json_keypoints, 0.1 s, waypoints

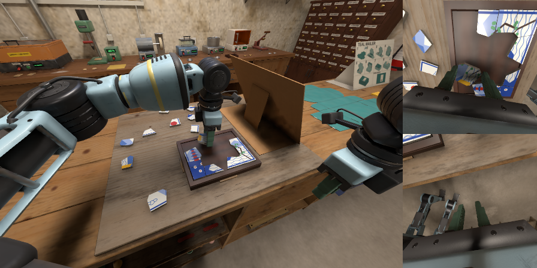R 414 -230 103, 0 -1 -100, 50 -87 0, 25. L 576 51 72, 1 2 -100, -95 -30 -2, 55. Base. Head 10 41. Camera 229 14 389, 74 13 -66, 17 -99 0
{"right": {"points": [414.7, -229.0, 223.2, 403.1, -209.9, 103.1, 425.8, -249.4, 103.3]}, "left": {"points": [574.9, 48.5, 191.6, 540.4, 39.8, 70.9, 612.5, 62.2, 72.3]}, "base": [0.0, 0.0, 0.000], "head": [0.173, 0.720]}

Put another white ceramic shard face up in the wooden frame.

{"right": {"points": [416.0, -228.4, 223.4, 403.5, -209.3, 103.4, 426.2, -248.8, 103.5]}, "left": {"points": [551.6, -30.3, 188.4, 528.4, -50.4, 67.9, 578.4, -8.2, 69.0]}, "base": [-0.1, 0.1, 0.000], "head": [0.177, 0.720]}
